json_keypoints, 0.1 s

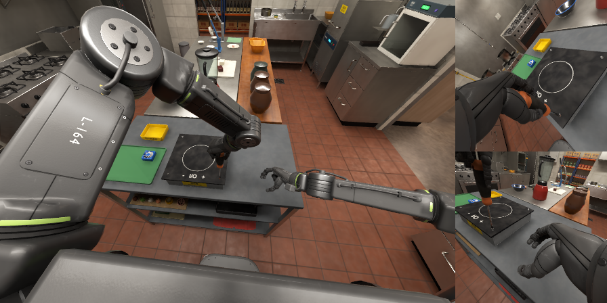R 418 -117 173, -13 51 -85, 97 25 1, 44, tips 12 11 104, 20 67 105, 5 68 105, -8 34 55, -18 33 50. L 471 69 256, 0 0 -100, -28 -96 0, 24, tips 13 -19 104, 20 -54 105, 5 -57 105, -9 -36 47, -18 -35 43. Base. Head 6 51. Camera 130 6 721, 62 6 -78, 10 -99 0
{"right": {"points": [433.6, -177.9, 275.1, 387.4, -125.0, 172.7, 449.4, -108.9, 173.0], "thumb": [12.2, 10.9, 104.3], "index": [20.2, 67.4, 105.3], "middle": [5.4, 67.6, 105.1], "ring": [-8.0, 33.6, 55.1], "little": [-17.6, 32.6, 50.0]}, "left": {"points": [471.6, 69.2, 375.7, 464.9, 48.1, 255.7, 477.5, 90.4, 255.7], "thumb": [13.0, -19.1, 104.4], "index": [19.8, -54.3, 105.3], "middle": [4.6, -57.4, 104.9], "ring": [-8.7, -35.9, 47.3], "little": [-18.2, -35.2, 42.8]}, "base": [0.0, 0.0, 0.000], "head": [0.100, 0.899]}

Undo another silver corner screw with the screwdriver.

{"right": {"points": [433.4, -177.8, 275.2, 387.1, -125.0, 172.8, 449.3, -108.9, 173.1], "thumb": [12.0, 10.8, 104.2], "index": [20.2, 67.6, 105.3], "middle": [4.9, 67.3, 105.0], "ring": [-8.0, 33.7, 54.9], "little": [-17.9, 33.1, 49.5]}, "left": {"points": [470.8, 69.5, 382.1, 464.2, 56.4, 262.2, 476.1, 83.1, 262.1], "thumb": [14.1, -39.1, 98.5], "index": [19.2, -47.0, 103.4], "middle": [5.1, -45.7, 100.3], "ring": [-8.9, -35.1, 47.0], "little": [-17.9, -35.3, 42.8]}}
